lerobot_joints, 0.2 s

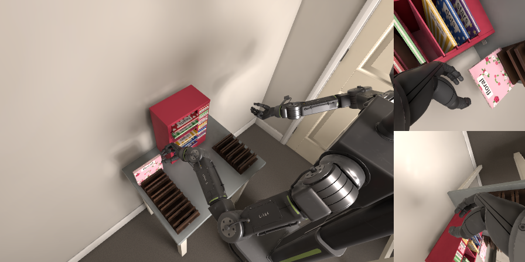R joints 27 57 -65 112 -12 -32 -112, 525 -179 232, 89 42 14, 15 0 -99, 29, tips 13 18 105, 20 61 106, 5 60 105, -8 33 55, -18 32 50. L joints 18 37 -27 91 -8 -50 -28, 602 376 208, 44 79 -41, -78 57 26, 39, tips 13 -14 105, 20 -65 105, 5 -65 105, -8 -34 55, -18 -32 50. Torso joints 853. Base. Camera 147 619 1076, 43 -42 -80, -67 -75 4
{"right_j1.pos": 26.5, "right_j2.pos": 56.7, "right_j3.pos": -65.1, "right_j4.pos": 112.4, "right_j5.pos": -11.6, "right_j6.pos": -31.6, "right_j7.pos": -112.3, "right_grip.pos": 36, "right_thumb_x.pos": 12.6, "right_thumb_y.pos": 18.4, "right_thumb_z.pos": 104.6, "right_index_x.pos": 20.4, "right_index_y.pos": 60.7, "right_index_z.pos": 105.5, "right_middle_x.pos": 5.4, "right_middle_y.pos": 59.9, "right_middle_z.pos": 105.1, "right_ring_x.pos": -8.0, "right_ring_y.pos": 33.3, "right_ring_z.pos": 55.1, "right_little_x.pos": -18.0, "right_little_y.pos": 32.4, "right_little_z.pos": 50.0, "left_j1.pos": 18.4, "left_j2.pos": 37.3, "left_j3.pos": -27.5, "left_j4.pos": 90.7, "left_j5.pos": -7.9, "left_j6.pos": -50.0, "left_j7.pos": -27.8, "left_grip.pos": 48, "left_thumb_x.pos": 12.6, "left_thumb_y.pos": -13.6, "left_thumb_z.pos": 104.7, "left_index_x.pos": 20.2, "left_index_y.pos": -65.1, "left_index_z.pos": 105.4, "left_middle_x.pos": 5.4, "left_middle_y.pos": -65.3, "left_middle_z.pos": 105.2, "left_ring_x.pos": -8.4, "left_ring_y.pos": -33.5, "left_ring_z.pos": 55.2, "left_little_x.pos": -17.9, "left_little_y.pos": -32.2, "left_little_z.pos": 49.6, "t1.pos": 853.4, "forward.pos": 0.0, "left.pos": 0.0, "turn_left.pos": 0.0}

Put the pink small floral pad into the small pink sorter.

{"right_j1.pos": 26.5, "right_j2.pos": 56.7, "right_j3.pos": -65.1, "right_j4.pos": 112.4, "right_j5.pos": -11.6, "right_j6.pos": -31.6, "right_j7.pos": -112.3, "right_grip.pos": 36, "right_thumb_x.pos": 12.8, "right_thumb_y.pos": 18.7, "right_thumb_z.pos": 104.1, "right_index_x.pos": 20.3, "right_index_y.pos": 60.6, "right_index_z.pos": 105.5, "right_middle_x.pos": 5.4, "right_middle_y.pos": 60.0, "right_middle_z.pos": 105.2, "right_ring_x.pos": -8.0, "right_ring_y.pos": 33.3, "right_ring_z.pos": 55.2, "right_little_x.pos": -17.9, "right_little_y.pos": 32.4, "right_little_z.pos": 50.0, "left_j1.pos": 27.4, "left_j2.pos": 28.7, "left_j3.pos": -17.1, "left_j4.pos": 74.9, "left_j5.pos": 2.7, "left_j6.pos": -54.8, "left_j7.pos": -16.6, "left_grip.pos": 48, "left_thumb_x.pos": 12.6, "left_thumb_y.pos": -13.7, "left_thumb_z.pos": 104.7, "left_index_x.pos": 20.1, "left_index_y.pos": -64.8, "left_index_z.pos": 105.8, "left_middle_x.pos": 5.4, "left_middle_y.pos": -65.3, "left_middle_z.pos": 105.1, "left_ring_x.pos": -8.8, "left_ring_y.pos": -33.6, "left_ring_z.pos": 54.9, "left_little_x.pos": -17.2, "left_little_y.pos": -32.2, "left_little_z.pos": 49.0, "t1.pos": 853.5, "forward.pos": 0.0, "left.pos": 0.0, "turn_left.pos": 0.0}
